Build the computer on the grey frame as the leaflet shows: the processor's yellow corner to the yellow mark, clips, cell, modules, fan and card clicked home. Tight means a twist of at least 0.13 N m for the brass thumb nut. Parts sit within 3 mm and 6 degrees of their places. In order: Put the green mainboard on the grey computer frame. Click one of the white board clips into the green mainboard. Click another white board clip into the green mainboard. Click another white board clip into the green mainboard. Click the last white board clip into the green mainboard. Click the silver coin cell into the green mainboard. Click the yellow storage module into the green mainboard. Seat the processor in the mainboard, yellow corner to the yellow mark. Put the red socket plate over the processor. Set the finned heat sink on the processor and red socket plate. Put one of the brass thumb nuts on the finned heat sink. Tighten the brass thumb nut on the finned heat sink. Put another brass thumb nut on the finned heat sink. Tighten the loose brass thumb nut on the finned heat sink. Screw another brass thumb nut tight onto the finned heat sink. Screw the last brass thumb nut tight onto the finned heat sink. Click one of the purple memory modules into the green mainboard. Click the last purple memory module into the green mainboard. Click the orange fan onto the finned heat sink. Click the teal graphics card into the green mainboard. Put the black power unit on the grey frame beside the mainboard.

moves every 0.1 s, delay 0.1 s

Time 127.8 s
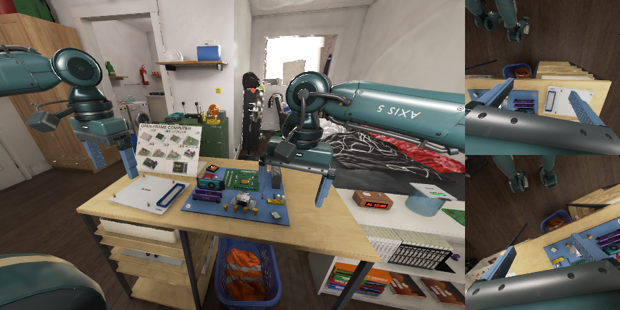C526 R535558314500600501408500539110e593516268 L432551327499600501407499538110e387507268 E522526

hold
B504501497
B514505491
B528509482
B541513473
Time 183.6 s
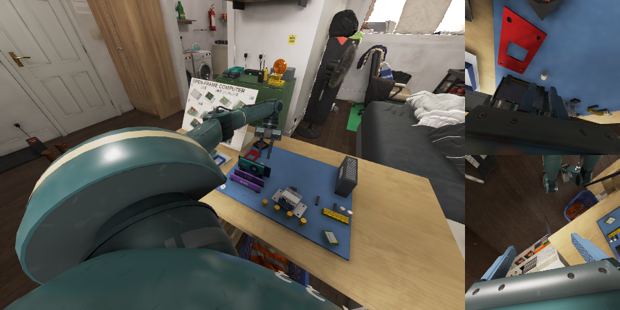C540 R603551208501600502447499585110e602524138 L537614373484584449596501471026e494558349 E557540

L500517501
L500508500
hold
hold
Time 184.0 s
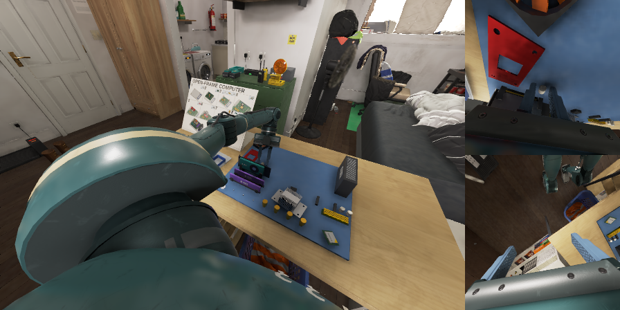C540 R603551208501600502447499585110e602524138 L537619373484584448596501471026e495560348 E557540

L500500501501499500474
hold
L500500500500500500500
hold
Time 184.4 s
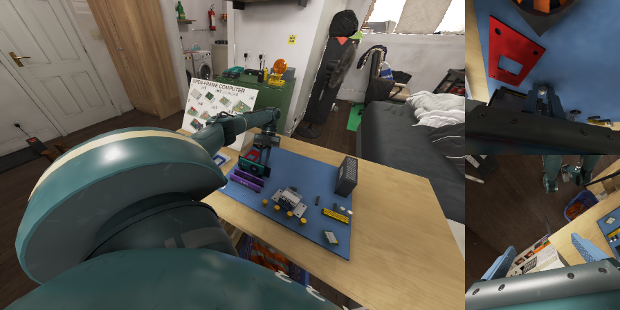C540 R603551208501600502447499585110e602524138 L537619373484585449596501472014e495560348 E557540

hold
hold
L500489500
L501479500501500500500
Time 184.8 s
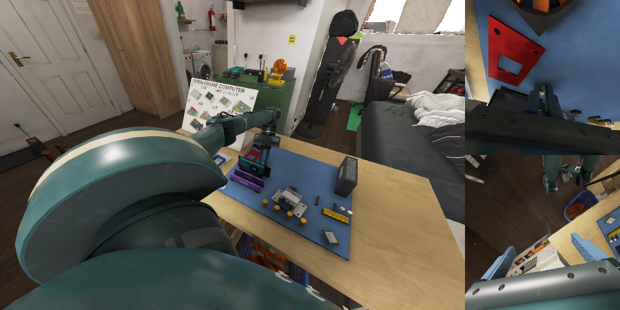C540 R603551208501600502447499585110e602523138 L537618373484584449596501472013e494559348 E557540

L505479501507500498500
L509485502514500496500
L512493504518501495500
L513499504518501494500
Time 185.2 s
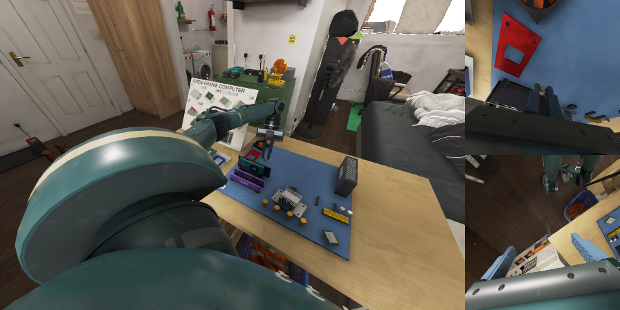C540 R603551208501600502447499585110e602524138 L540611374488592462596501471013e488557350 E557540

L513502504518500494500e483495503
L513502504518500494500
L513501504518500494500
L513501505519500494500
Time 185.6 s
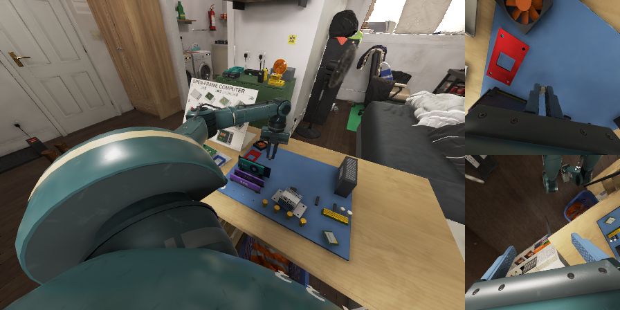C540 R603551208501600502447499585110e602524138 L546612376496599488596500471013e480555351 E557540

L514500505519501494500
L514500505519501494500
L513500504518500495500
L513500505518500494500
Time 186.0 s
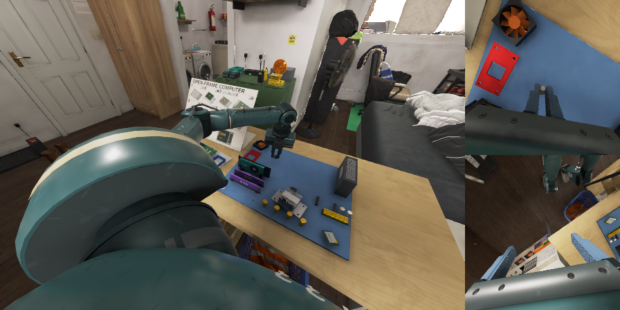C540 R603551208501600502447499585110e602524138 L552612378505598517595500470013e476555351 E557540

L513500505519501494500
L513500504519501494500
L514500504519500494500
L513500504519500494500
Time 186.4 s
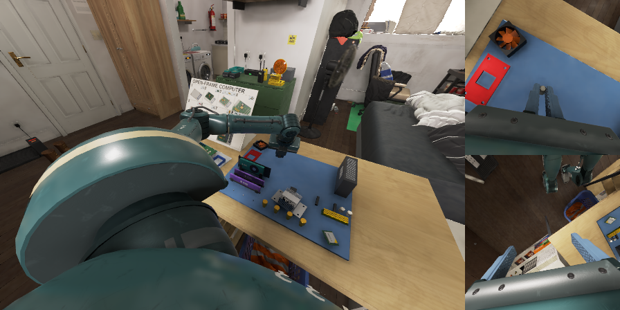C540 R603551208501600502447499585110e602524138 L558611379514589543595500469013e475556351 E557540

L513500504519500494500
L513499504518500494500
L513499504518500494500
L513500503518501494500
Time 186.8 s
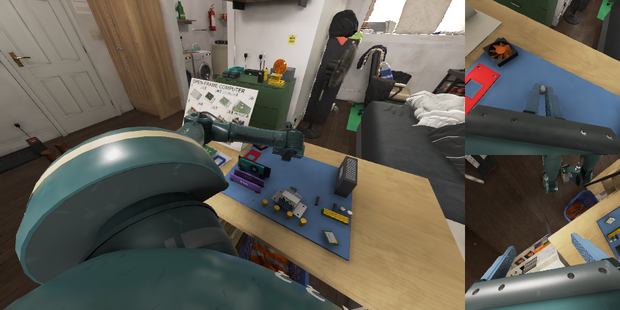C540 R603551208501600502447499585110e602524138 L564611381523570568595499469013e478561350 E557540

L511505503517501495500
L509511502514500496500
L505514502508500497500
L501513501
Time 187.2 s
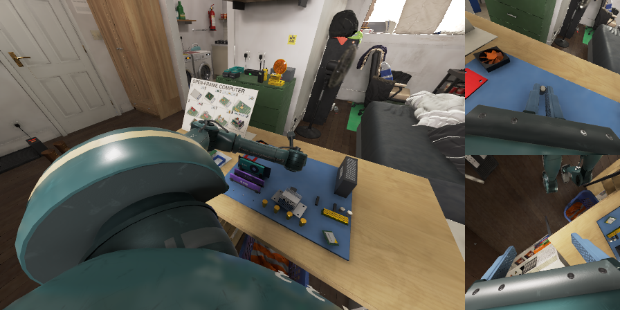C540 R603551208501600502447499585110e602524138 L568615382527554580595499468013e481566348 E557540

L500508500
hold
L500504500
L500506500
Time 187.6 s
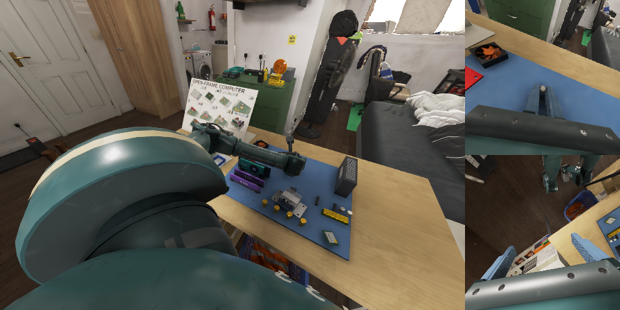C540 R603551208501600502447499585110e602524138 L568617382528554580595499468013e481567348 E557540

L500505500
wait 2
L500502500
L500500500499500501513
hold
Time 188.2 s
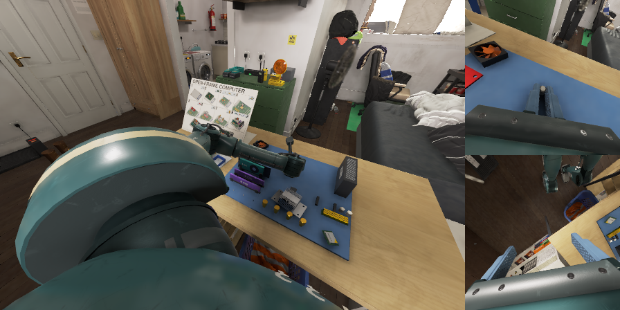C540 R603551208501600502447499585110e602524138 L568618382527554580595500468016e482567347 E557540

L500500500500500500500
hold
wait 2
L500497500
L500492500
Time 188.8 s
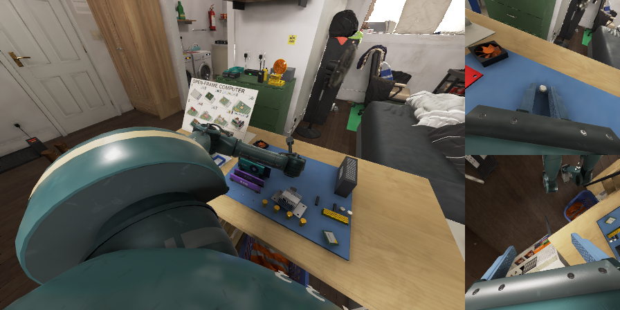C540 R603551208501600502447499585110e602524138 L568618382527554580595500468026e481567347 E557540

L499483500497497501500
L498477500493494502500
L498484500489491502500
L498495500487488503500
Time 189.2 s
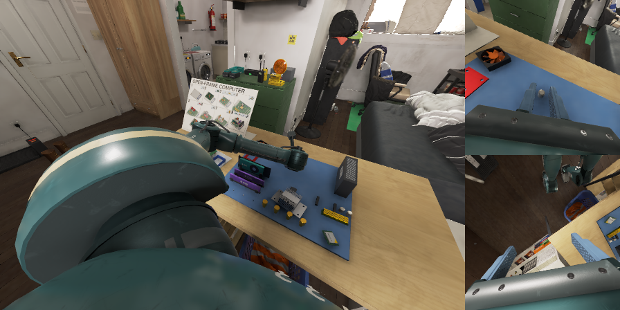C540 R603551208501600502447499585110e602524138 L568612382523558578596500472026e482564348 E557540

L498501500485487503500
L498501500485487502500
L498500500485487501500
L498501499485488501500
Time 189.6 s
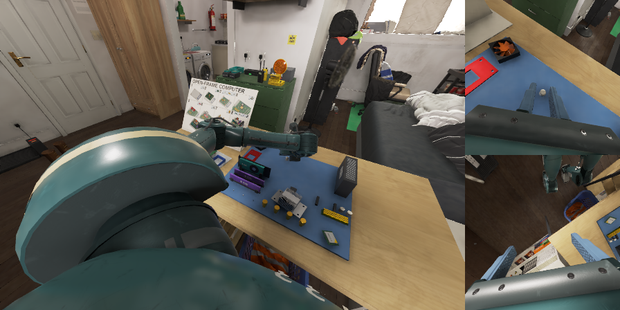C540 R603551208501600502447499585110e602524138 L567611382507574567600499490026e488563348 E557540

L498501499485488500500
L499500499485487499500
L499500499486487498500
L500500499486487497500
